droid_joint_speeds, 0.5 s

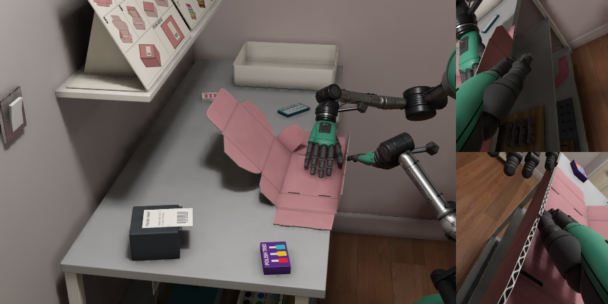R joints 31 46 -14 104 86 -80 -54, 491 -204 776, 5 12 -99, 23 96 13, 29, tips 56 104 73, 26 142 97, 6 153 101, -18 145 97, -39 121 88. L joints 41 28 -41 125 62 -80 -20, 385 -29 815, 2 -12 -99, -12 99 -12, 30, tips 55 -104 74, 27 -143 97, 4 -154 102, -18 -144 97, -44 -126 79. Torso joints 161. Base. Camera 809 1493 1706, -2 -89 -45, -100 3 -2

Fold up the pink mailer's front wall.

[-0.12, 0.07, 0.08, 0.18, 0.03, 0.02, 0.08, 0.73, -0.005, 0.001, 0.001, 0.000, 0.002, 0.001, -0.002, 0.000, 0.002, 0.000, 0.000, 0.000, 0.000, 0.000, 0.000, -0.41, 0.11, 0.11, -0.07, 0.31, 0.49, -0.61, 0.69, 0.000, 0.000, 0.000, 0.000, 0.000, 0.000, 0.000, 0.000, 0.000, 0.000, 0.000, 0.000, 0.010, 0.004, 0.010, 0.000, 0.000, 0.000, 0.000]
